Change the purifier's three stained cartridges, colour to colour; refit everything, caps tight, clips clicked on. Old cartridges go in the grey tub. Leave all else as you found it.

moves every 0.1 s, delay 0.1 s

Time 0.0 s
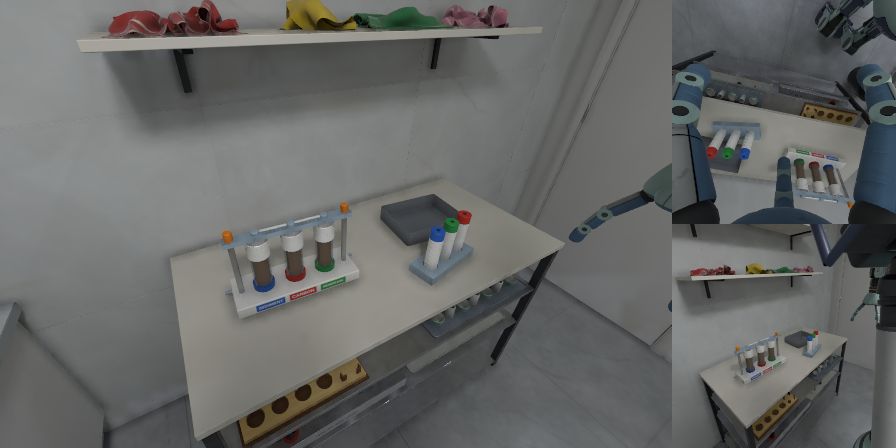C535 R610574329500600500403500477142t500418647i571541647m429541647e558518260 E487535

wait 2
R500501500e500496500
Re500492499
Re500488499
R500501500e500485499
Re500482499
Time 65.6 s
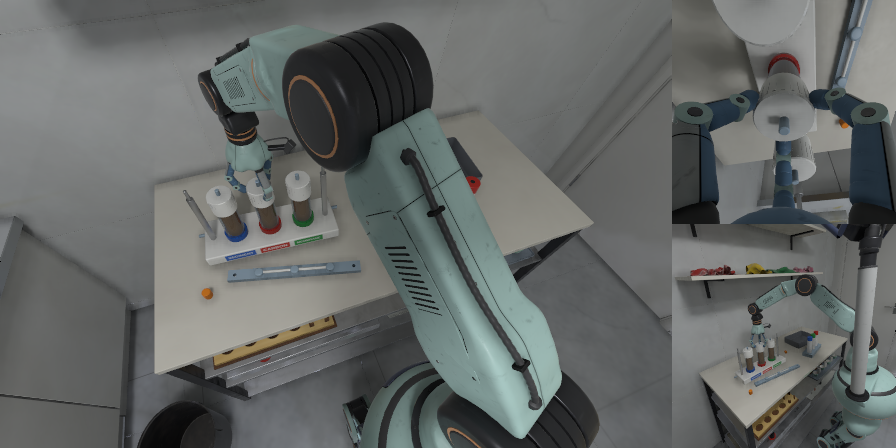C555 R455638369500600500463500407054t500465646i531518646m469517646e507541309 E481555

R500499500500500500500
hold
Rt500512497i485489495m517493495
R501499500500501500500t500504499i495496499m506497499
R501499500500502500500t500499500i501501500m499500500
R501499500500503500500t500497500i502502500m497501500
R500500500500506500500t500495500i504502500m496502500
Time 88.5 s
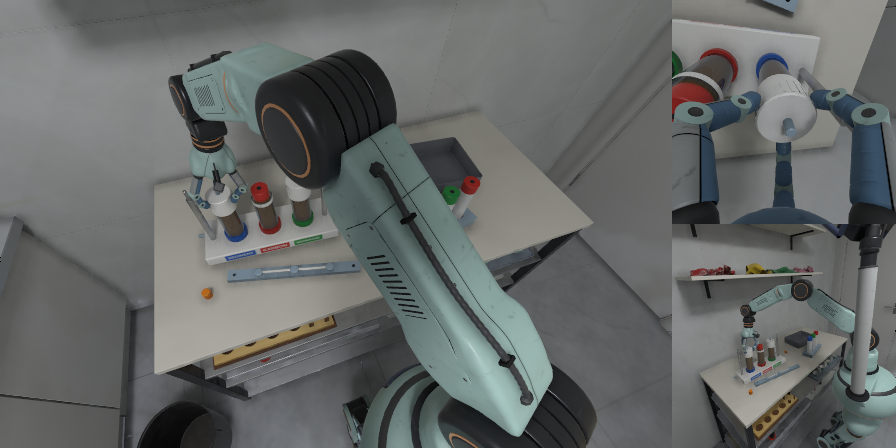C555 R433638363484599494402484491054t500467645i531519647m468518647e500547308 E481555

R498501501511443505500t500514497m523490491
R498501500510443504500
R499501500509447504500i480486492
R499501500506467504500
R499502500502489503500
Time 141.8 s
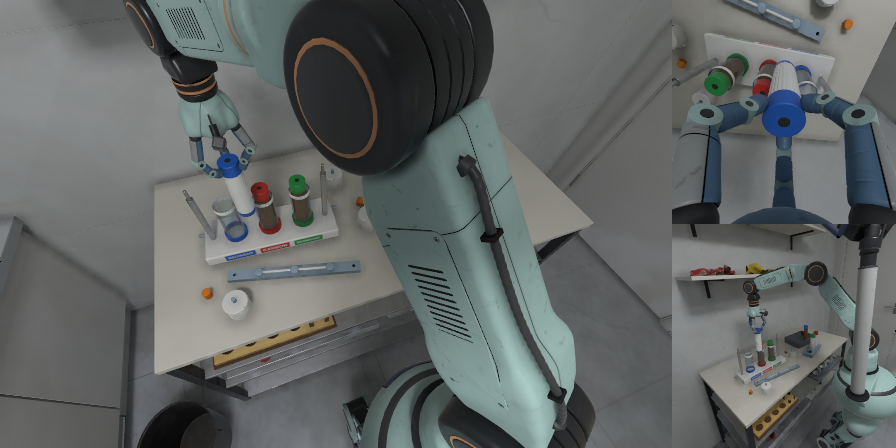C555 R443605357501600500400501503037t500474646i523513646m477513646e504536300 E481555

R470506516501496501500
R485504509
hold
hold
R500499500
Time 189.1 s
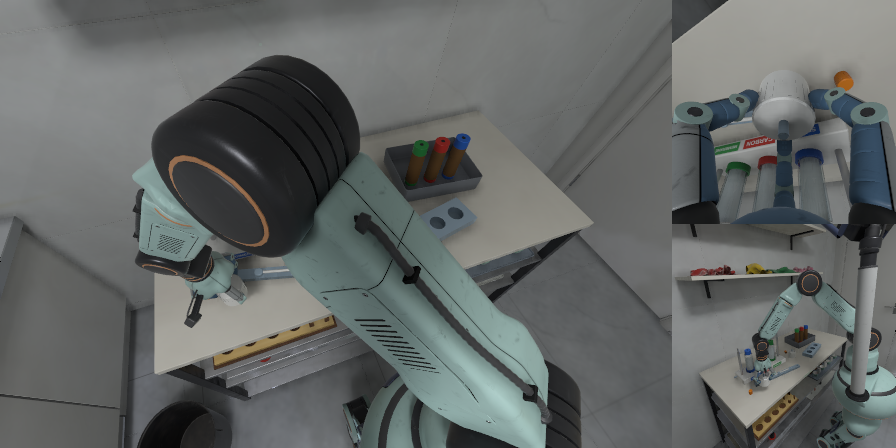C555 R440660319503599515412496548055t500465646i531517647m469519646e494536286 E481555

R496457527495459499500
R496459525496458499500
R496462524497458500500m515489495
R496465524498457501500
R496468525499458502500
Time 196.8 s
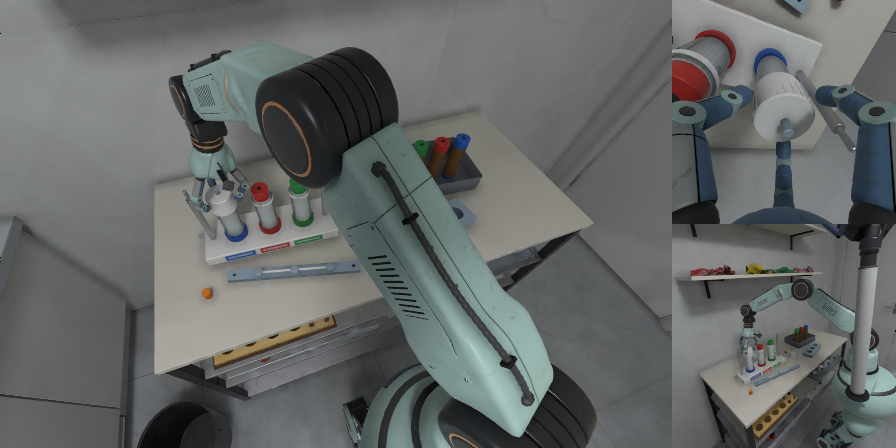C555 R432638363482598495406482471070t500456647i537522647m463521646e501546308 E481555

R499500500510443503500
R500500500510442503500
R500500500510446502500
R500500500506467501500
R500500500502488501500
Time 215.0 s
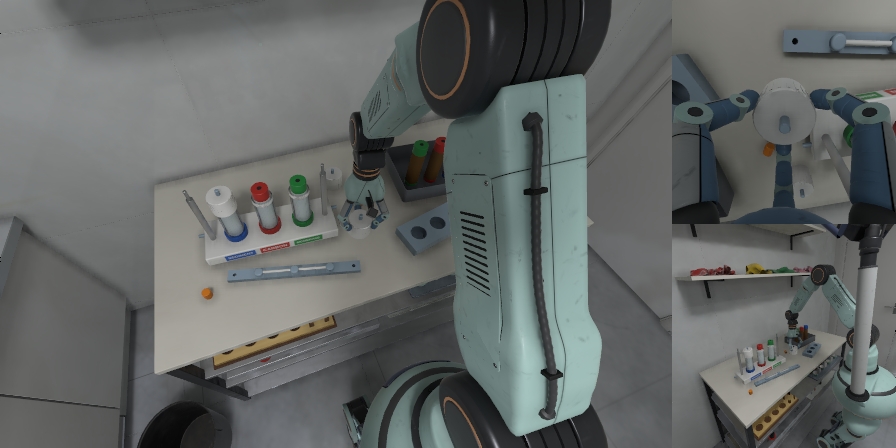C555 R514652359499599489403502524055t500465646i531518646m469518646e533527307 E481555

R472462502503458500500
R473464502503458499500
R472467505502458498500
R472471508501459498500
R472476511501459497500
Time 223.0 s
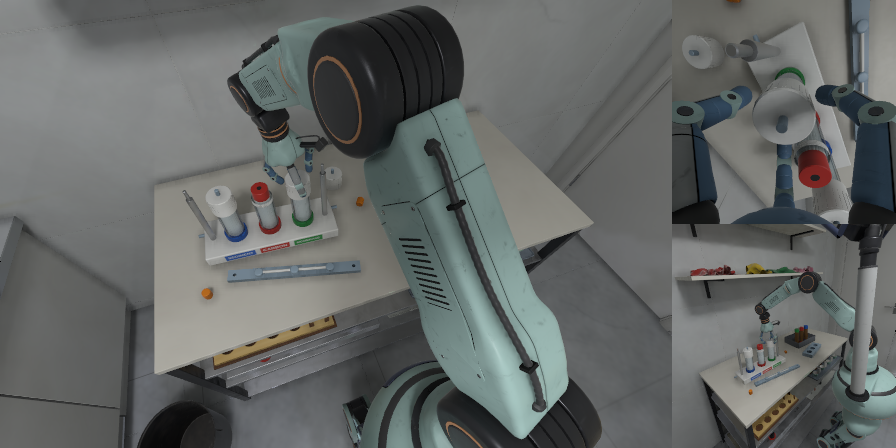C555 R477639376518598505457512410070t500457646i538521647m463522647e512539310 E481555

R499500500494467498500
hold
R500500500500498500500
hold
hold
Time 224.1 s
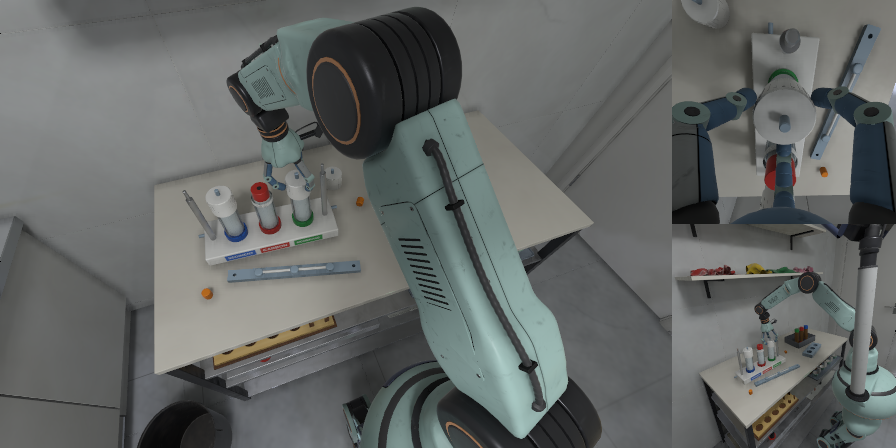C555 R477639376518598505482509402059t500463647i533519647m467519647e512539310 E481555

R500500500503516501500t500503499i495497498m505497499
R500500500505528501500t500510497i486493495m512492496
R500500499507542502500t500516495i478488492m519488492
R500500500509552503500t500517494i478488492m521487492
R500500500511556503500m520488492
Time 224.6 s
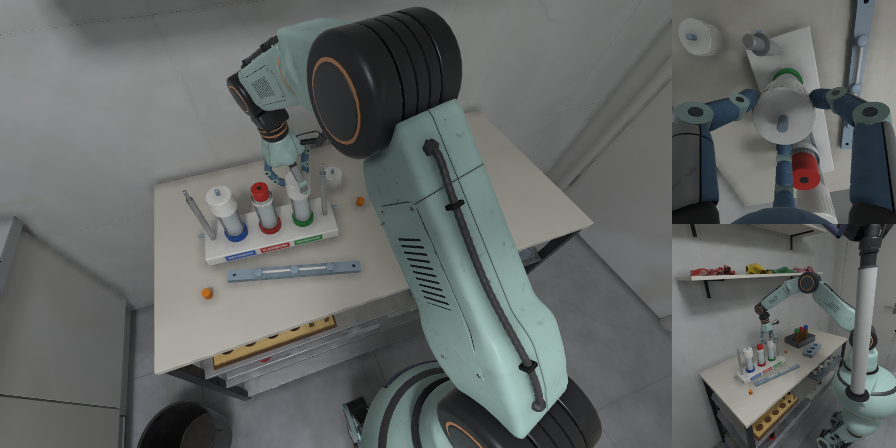C555 R477639376518598505435515425055t500464647i531517646m469517646e512539310 E481555

R500500500511557503500i480489493
R500500500511558503500
R500499500511558502500i482490495
R500500500512557502500
R500500500512557502500
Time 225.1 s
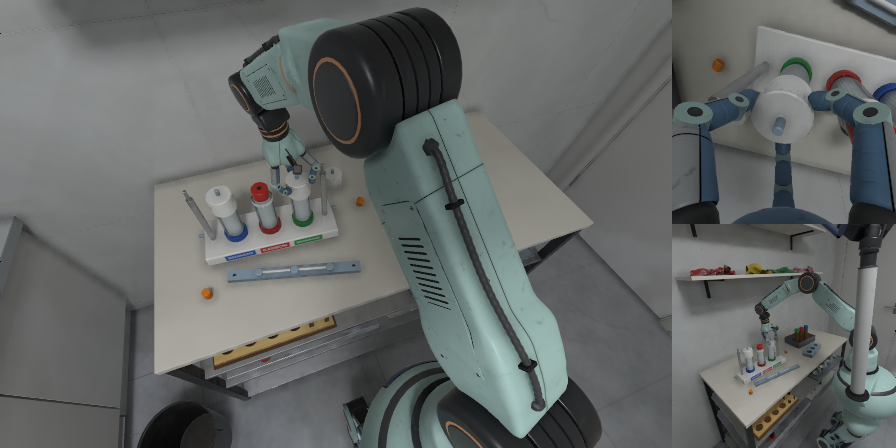C555 R477639376517599503405515526055t500464647i529517644m469516646e513539310 E481555

R500500500511557501500
R500501500511558501500
R500501500512558501500t500517494i483488495m521489491
R500501500512557501500
R500501500511557502500
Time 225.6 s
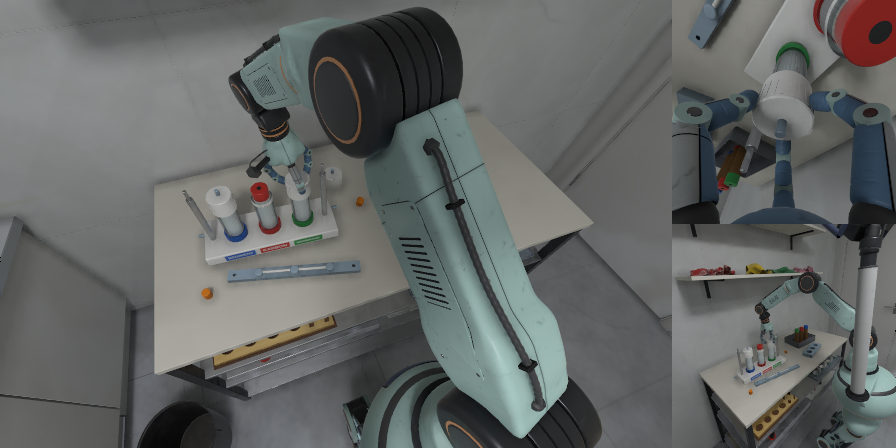C555 R477639376517598504480499598055t500465646i530519645m469518647e512539310 E481555

R500502500511558502500i482486494m521487491
R499502500512558501500
R499502501512557501500t500514497i480486493m520485491
R500502501511557501500
R500502501511554501500i478486491
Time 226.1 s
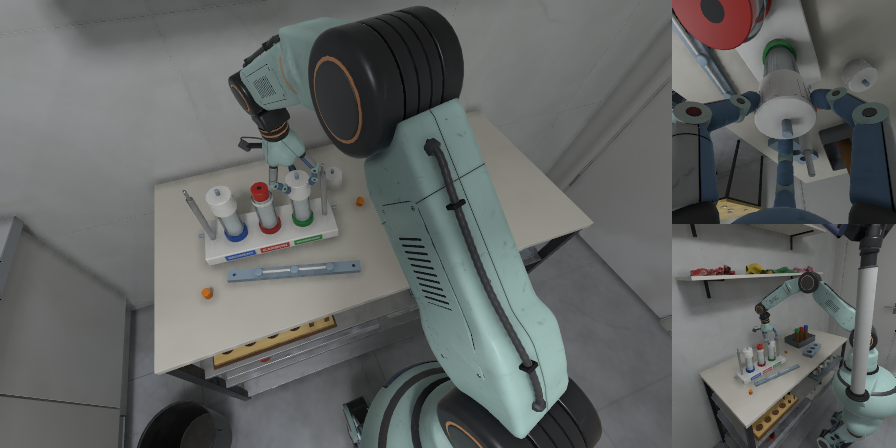C555 R477639376517599504577484561055t500466645i532519647m470519647e513539310 E481555

R500502501507533500500
R500501501504512499500
R500501501502502499500
hold
hold
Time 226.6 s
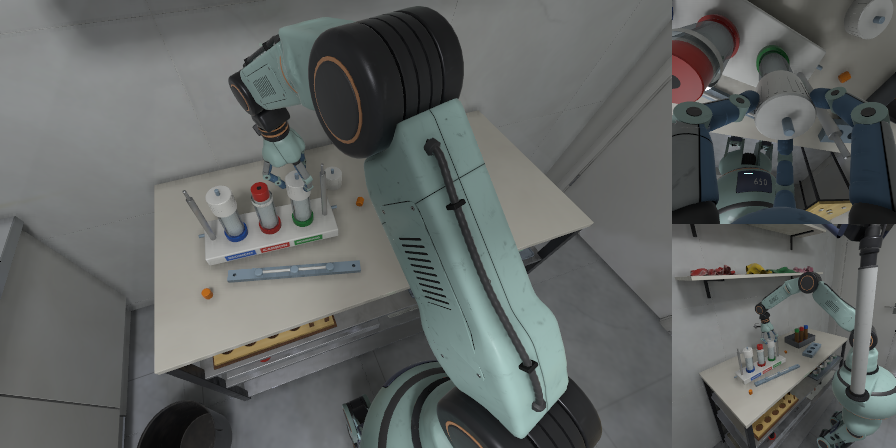C555 R477639376516599504596483524055t500466645i532518647m471519646e513539310 E481555

R500502501501498498500t500511497i483490493m514489494
R500502501501497498500t500504499i494497498m505496498
R500502501501496499500t500499500i501500500m499501500
R500502500500494499500t500497500i503501500m498502500
R500501500498484498500t500495500i505502500m497503500
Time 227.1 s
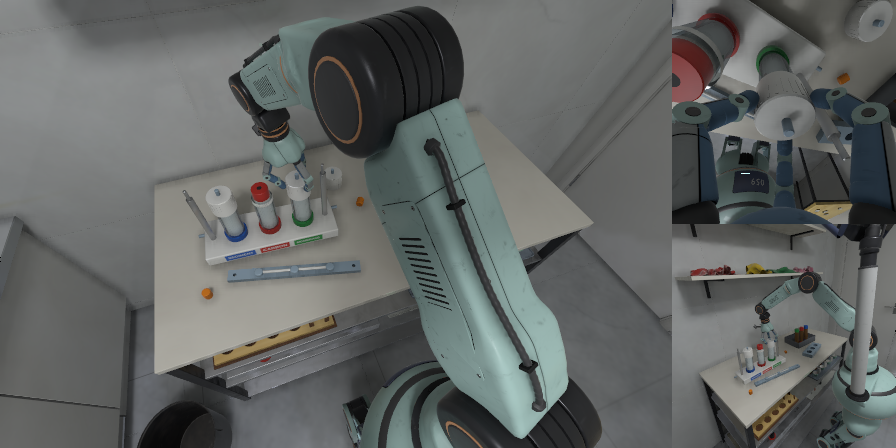C555 R477639376517599505595483528058t500464645i533519647m468519646e513539310 E481555

R500501500495471498500t500493500i506503499m494503500
R500500500493458497500t500494501i504502499
R500500500491448497500t500497501i501501499m497500500
R500500500490444497500
R500500501490443497500
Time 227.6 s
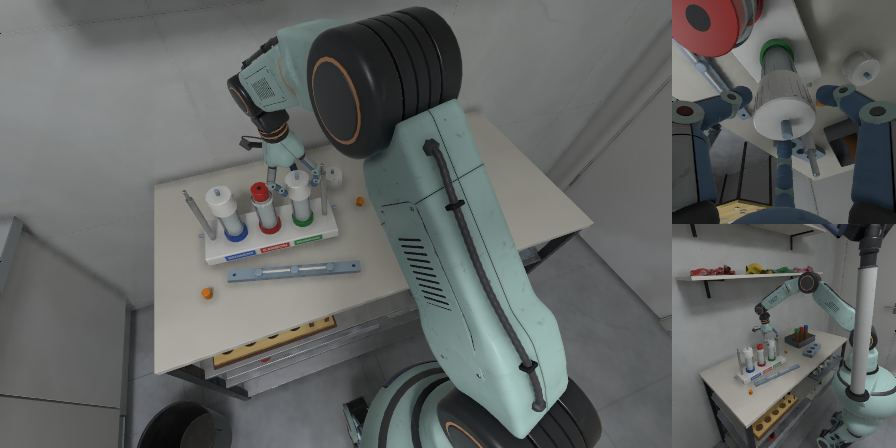C555 R477639376518598505551486585070t500457646i538522646m463522646e512539310 E481555

R500500500490443497500
R500500500489442497500
R500500500489443497500
R500500500489443497500
R500500500490442497500
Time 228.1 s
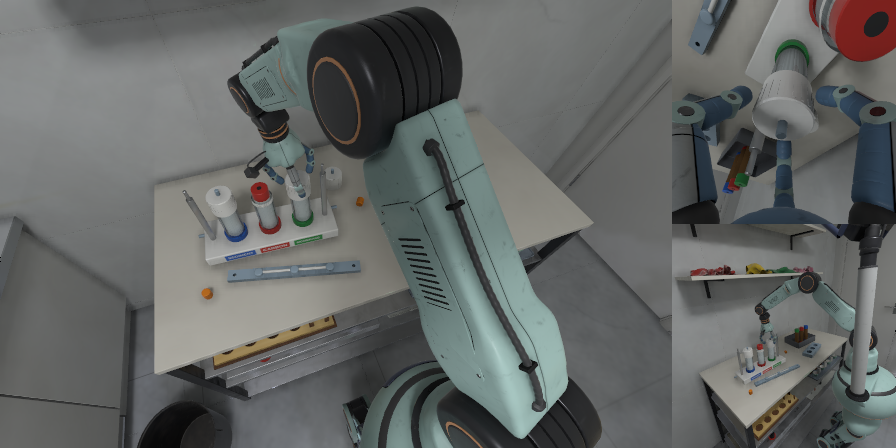C555 R477639376518598505447505585070t500457646i537522646m463522646e512539310 E481555

R500500500490443497500
R500500500489442497500
R500500500489443497500
R500500500490443497500
R500500500490442497500
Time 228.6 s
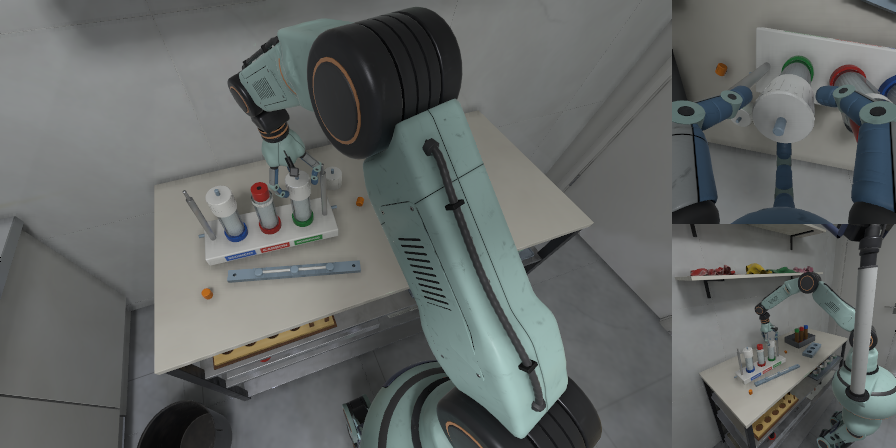C555 R477639376518598505402518491070t500457646i537522646m463522646e512539310 E481555

R500500500490442497500
R500500500490443497500
R500500500489442497500
R500500500490447497500
R500500500494467498500
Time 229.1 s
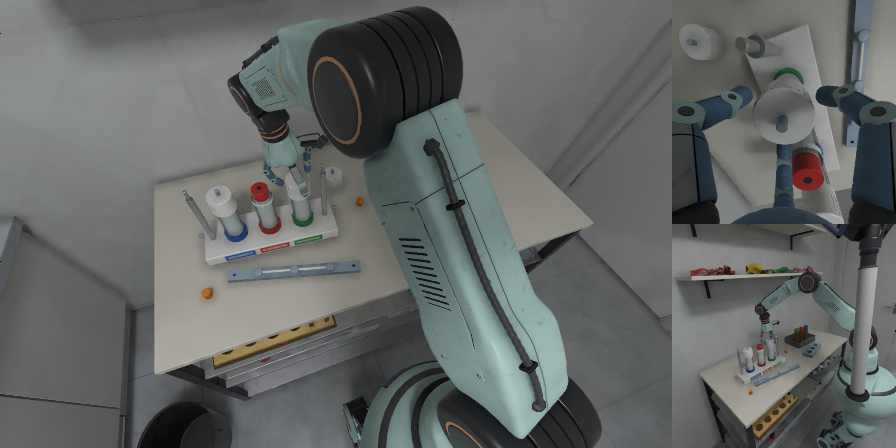C555 R477639376518598505466511407070t500457646i537522646m463522646e512539310 E481555

hold
hold
hold
Rt500505500i496498500m504498500
R500500500500502500500
R500500500501503500500t500505500i496497500m504498500
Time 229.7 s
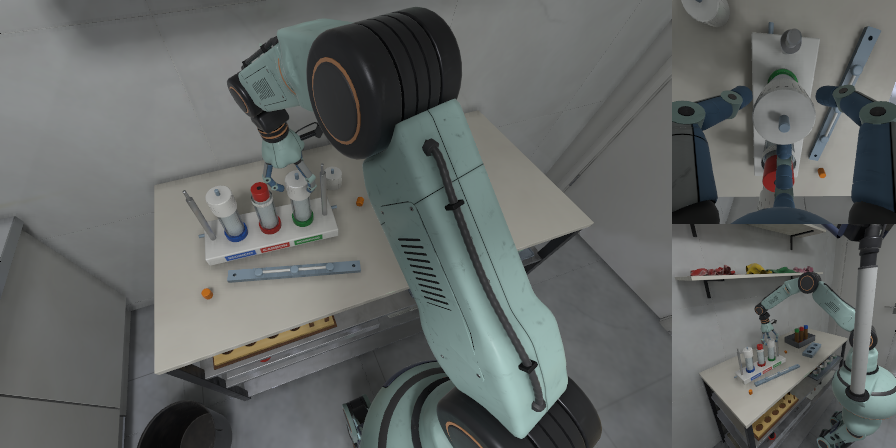C555 R477639376518598505484508402066t500459646i536521646m464521646e512539310 E481555

R500500500501503501500t500505500i496497500m504498500
R500500500501503501500t500505500i496498500m504498500
R500500500501506500500t500499500i496498500m504498500
R500500500502516500500t500502500
R500501500505527501500t500509498i489494497m510493497
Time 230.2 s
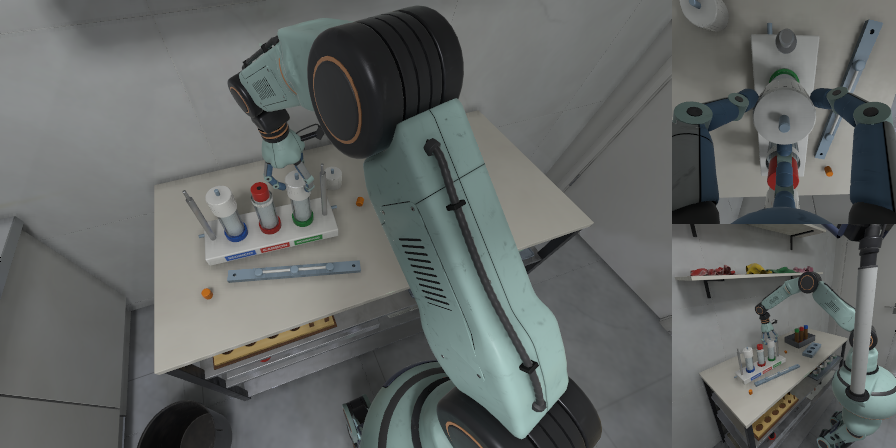C555 R477639376518598505474510404059t500462647i532518647m468519646e512539310 E481555

R500501500508540502500t500517495i482490494m517489494
R500500500509550503500t500518494i479488492m520487492
R500500500510554503500i480489493
R500500500510554503500t500518494
R500500500510555503500i482490494
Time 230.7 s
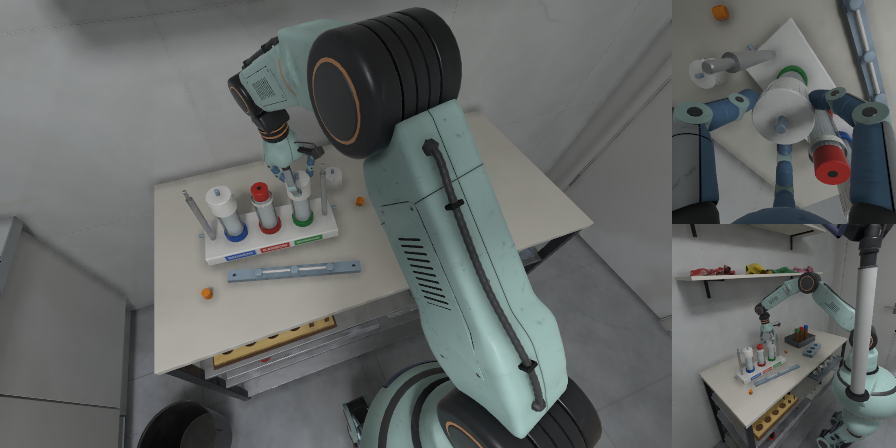C555 R477639376518598505411518459055t500463647i530517645m470518646e512539310 E481555

R500500500511554502500
R500500500511555502500
R500500500511555502500
R500500500511554501500i484489496
R500501500511554501500
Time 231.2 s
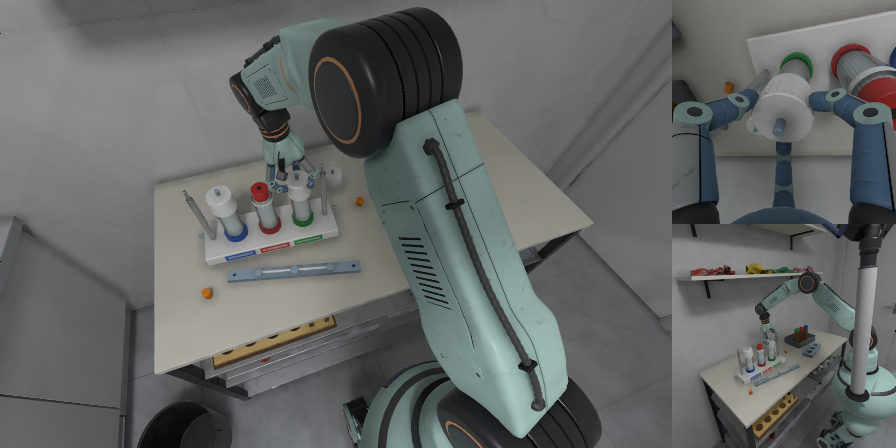C555 R477639376517599504420511559055t500464647i529518644m469518646e512539310 E481555

R500501500511554501500
R500501500511555501500
R500502500511555501500i484487495m520486491
R500502500511555502500
R500502500511555502500
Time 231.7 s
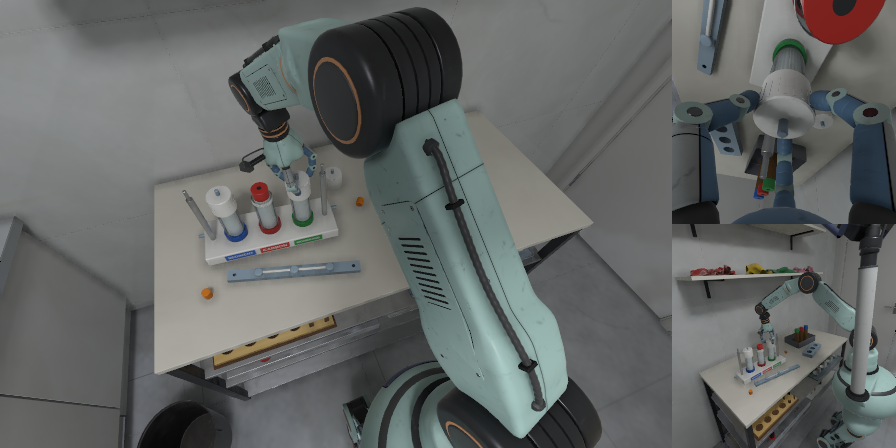C555 R477639376517598504511494599055t500466646i531519646m469519647e513539310 E481555

R499502501511554501500t500515496i481486493
R499502501511554501500
R500502501511554501500
R500502501511555502500i479487491m517483491
R500502502511554501500i476490491m515482492
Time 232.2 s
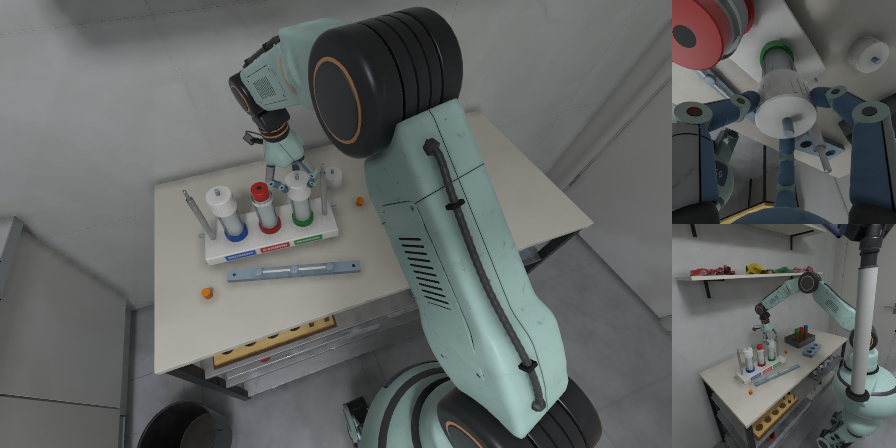C555 R477639376517599504590483540055t500466646i534514647m473522646e513539310 E481555

R500501501509544501500i474496492m513479493
R500501500507533501500i474504493m508472493
R500500499504519500500t500516495i474510494m508469492
Ri474514495m508468492
Ri473515495
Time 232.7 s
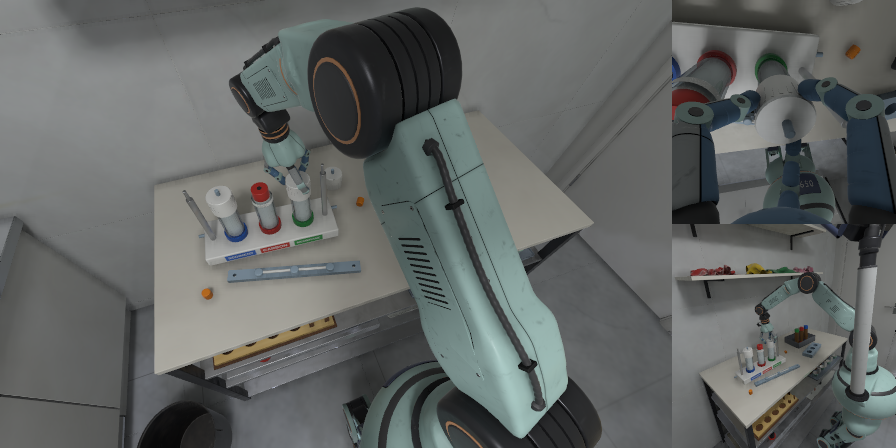C555 R477640376517598505597484482054t500466646i534504645m475527645e512539310 E481555

hold
Rt500512496i479510496m509477494
Rt500504499i494501499m504494499
Rt500499500i501500500m499501500
Rt500497500i503502500m497501500
Rt500495500i503504500m495502500
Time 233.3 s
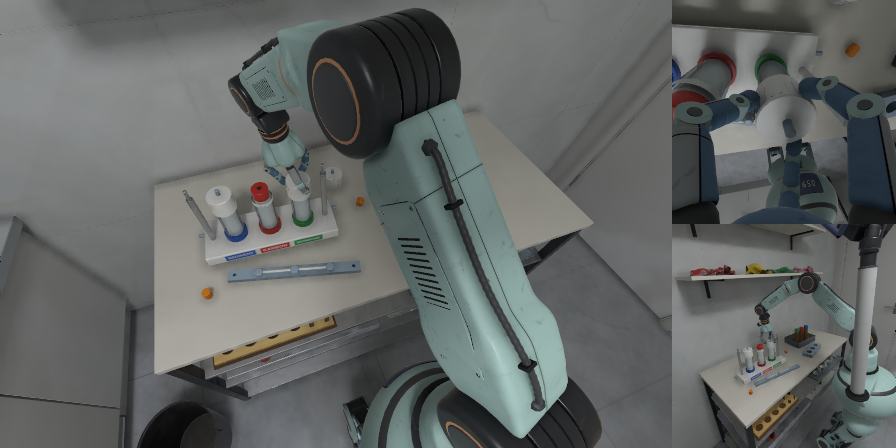C555 R477640376517598505597484481059t500464646i537503645m474529645e512539310 E481555

Rt500492500i505511501m490498501
Ri503516501m492495501
Rt500497501i501512501m494494501
Ri498508500m497496500
Rm498497500
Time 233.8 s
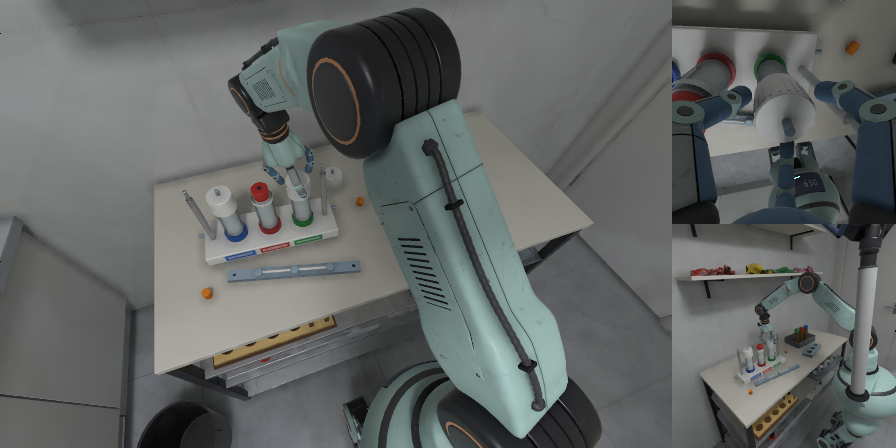C555 R477640376518598505597484480071t500457647i539519646m464523646e512539310 E481555

Ri498502500
hold
hold
R500488500
R500476501500499500500
R500476503499496500500
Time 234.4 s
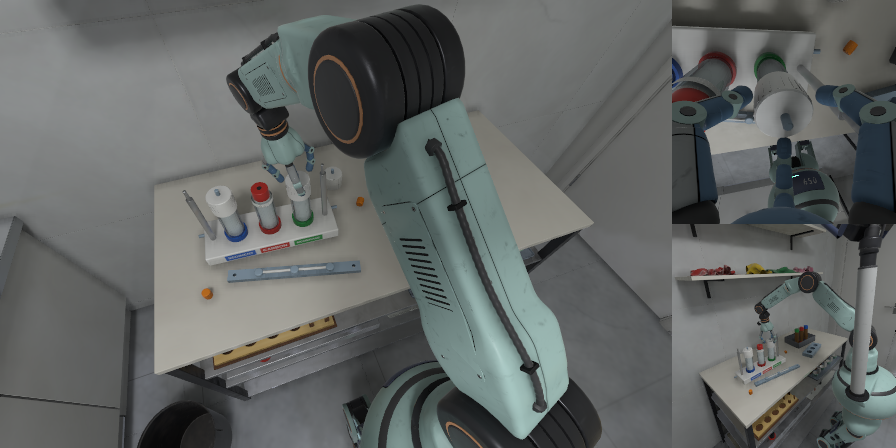C555 R477634376518598505597484480070t500457647i538521646m463522646e513537309 E481555

R499482509498491500500
R499488520496479500500
R500492529494467501500
R502499533493460501500
R504505532493457502500
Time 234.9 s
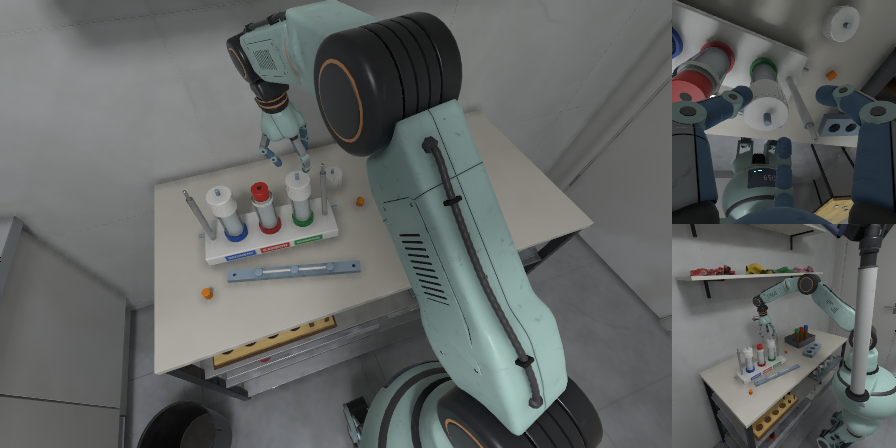C555 R477628387514599504595485527070t500457647i538521646m463522646e513543315 E481555

R507510530494455502500
R510514527494456502500
R512518524495455502500
R514522523496455502500
R516524521496455502500
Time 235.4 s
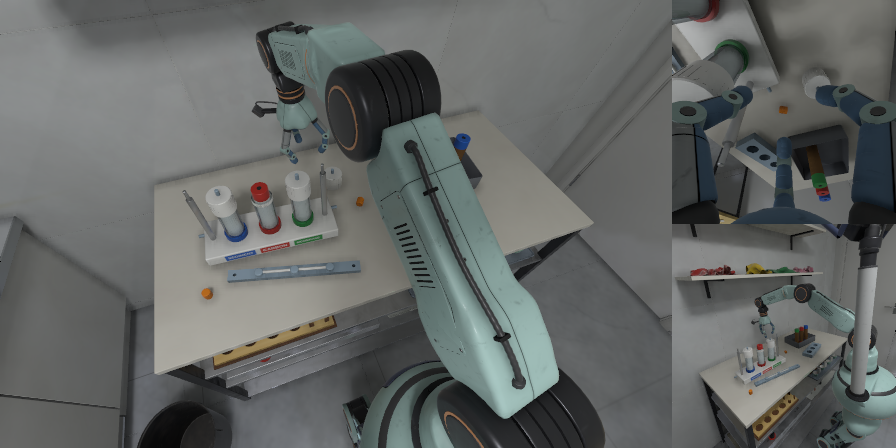C555 R482637402508600502541495591070t500457647i538521646m463522646e516556325 E481555

R518527520496456502500
R520529521497456503500
R522532522498455503500
R523537524498455503500
R522540523498459502500
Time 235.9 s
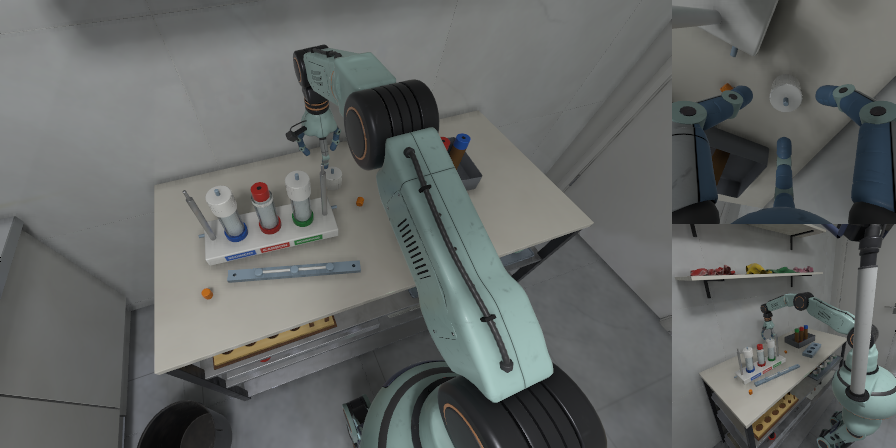C555 R493654414502600500459501591070t500457647i538521646m463522646e521571335 E481555

R516537517500473502500
R509530511501488501500
R504516505
R501505501500499500500
hold
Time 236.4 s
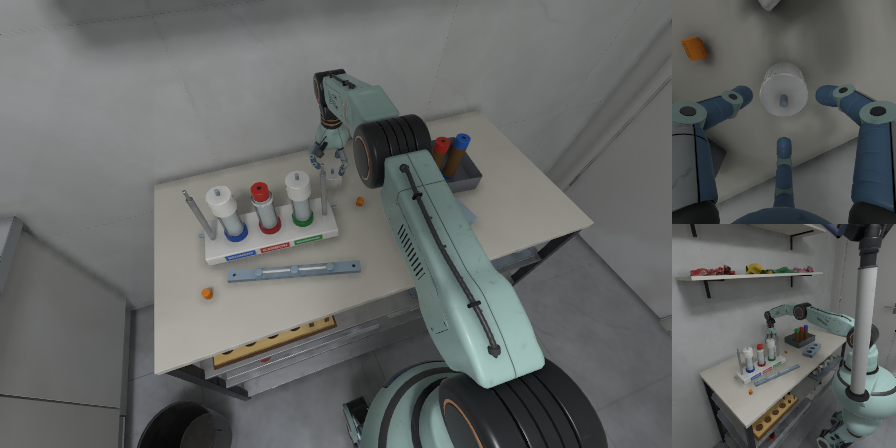C555 R498667420500600500437500577070t500457647i538521646m463522646e524584339 E481555

hold
R499509500
R499517499
R499519500
R500517500
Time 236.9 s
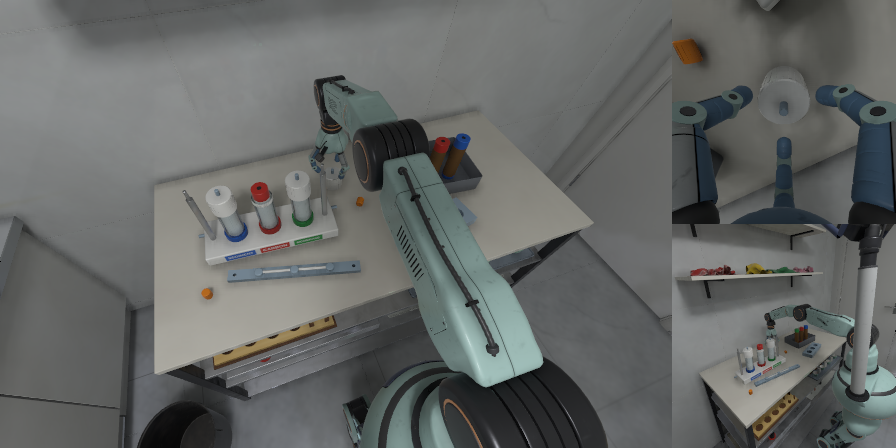C555 R498672420500600500437500577070t500457647i538521646m463522646e524587340 E481555

R500516500
R500513500
R500507500
hold
hold
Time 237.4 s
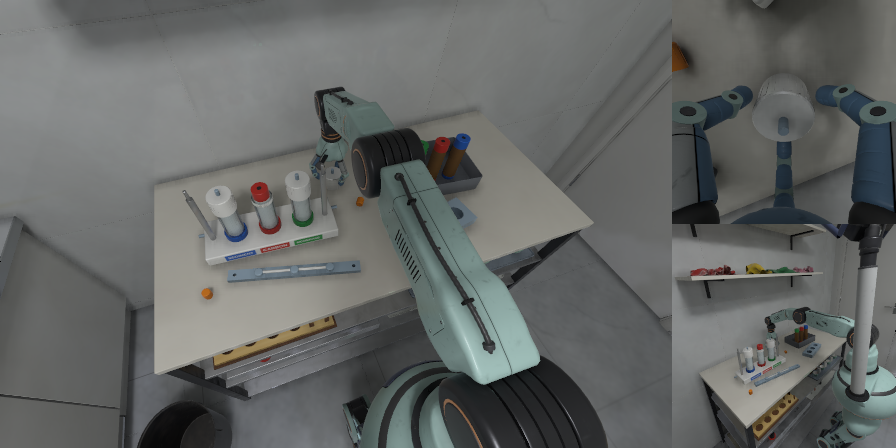C555 R498678420500600500437500577070t500457647i538521646m463522646e523591340 E481555

R500500500
Rt500506499i496498500m504497500
hold
Rt500505500i496498500
Rt500504500i496498500m504498500
Rt500504500i496498500m504498500
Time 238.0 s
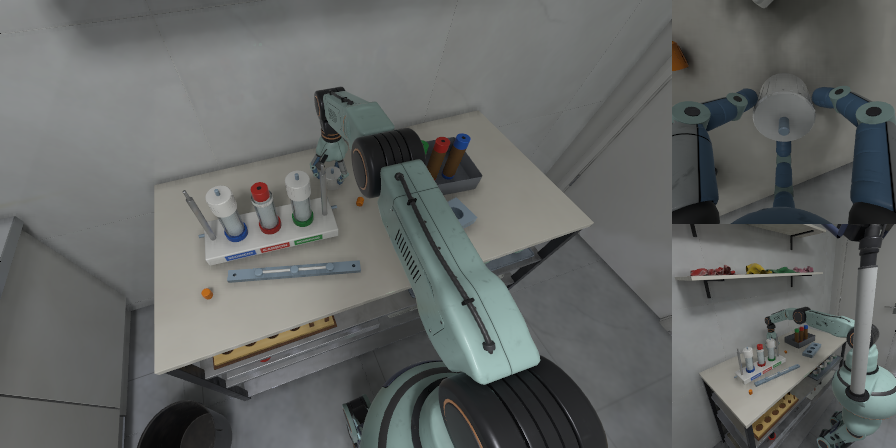C555 R498678420500600500437500577059t500464647i533519646m467519647e524591340 E481555

Rt500505500i496498500m504498500
Rt500502500i498499500m503499500
Rt500506498i491495497m509495497
Rt500511496i485491495m515491495
Rt500513496i483490494m517489494
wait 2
R499491499
R498480498500499500500
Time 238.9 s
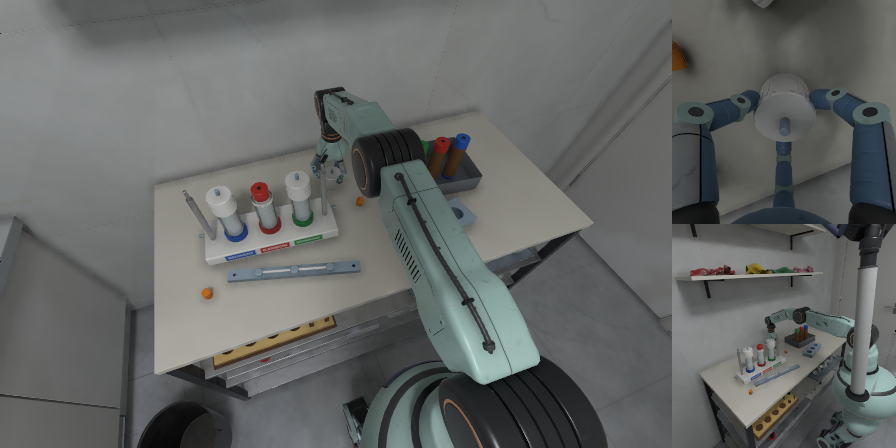C555 R498676419500600500437500577055t500466646i531518646m469518646e524589340 E481555

R490468493500489500500
R482460486500478500500
R475457481500470500500
R471457478500464500500
R468459478499460500500
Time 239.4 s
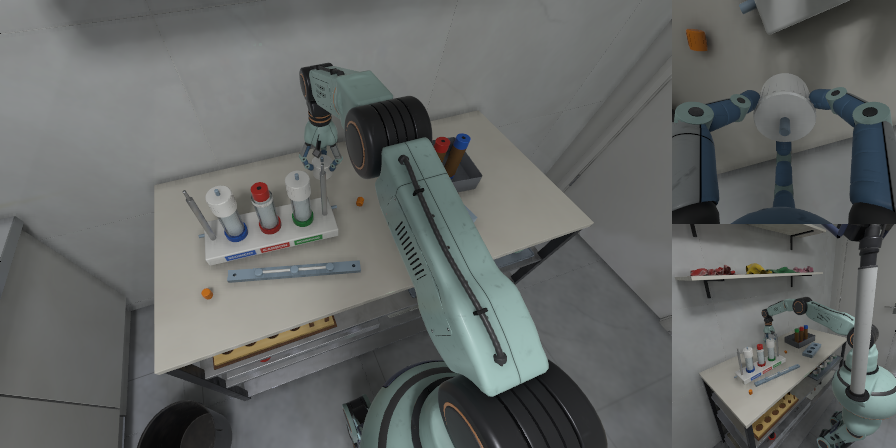C555 R487656412500600501410499543055t500466646i531518646m469518646e519570334 E481555

R467460478499458500500
R468461478500456500500
R471463477500455500500
R472466475500454500500
R473469473500455500500
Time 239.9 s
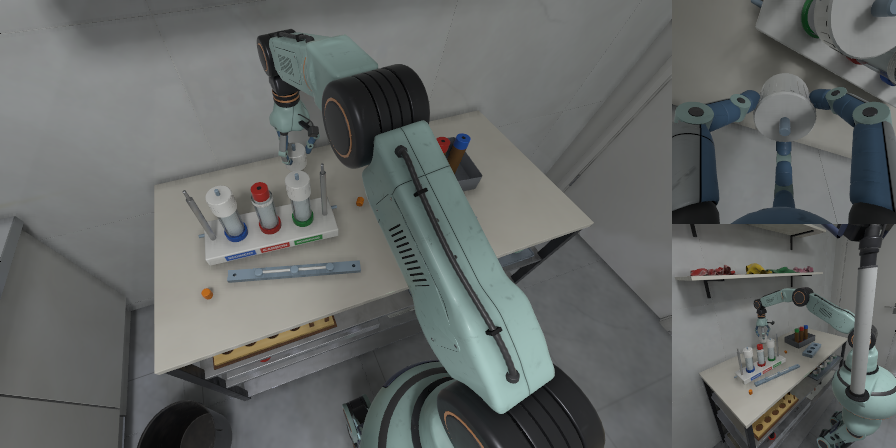C555 R471635399499600501408500461055t500466646i531518646m469518646e513556324 E481555

R474472469500454500500
R476477465500455500500
R477484458500455500500
R479491455500459500500
R484499460500470500500
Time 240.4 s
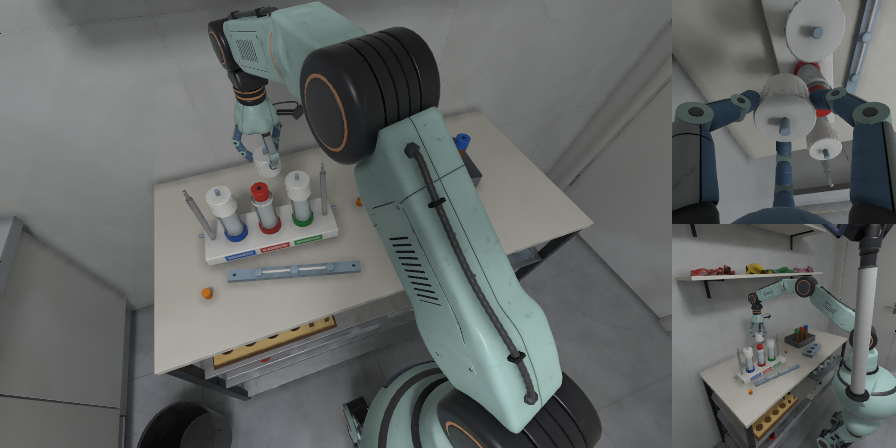C555 R457624377499600501469501405055t500466646i531518646m469518646e510541310 E481555

R491506472499483500500
R496506486499492500500
R498502496
hold
R500500500
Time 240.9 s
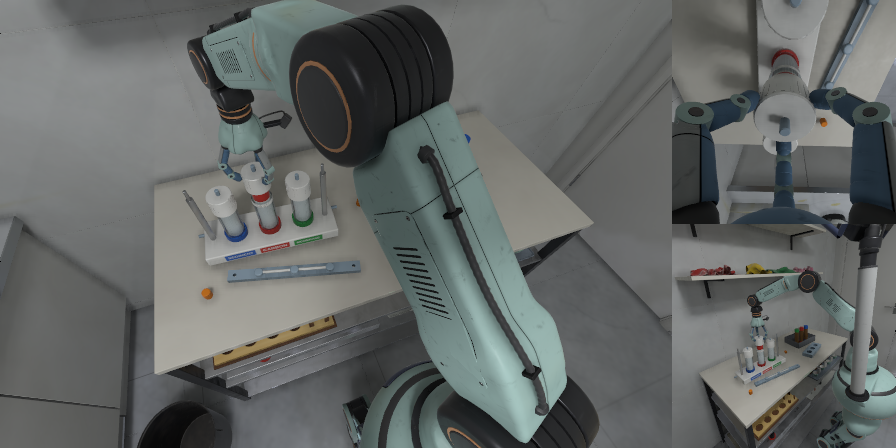C555 R455626369499600500484500401055t500466646i531518646m469518646e509538306 E481555

R501501500
R501506500498501499500
R500513500497501498500
R500517500
R500517500
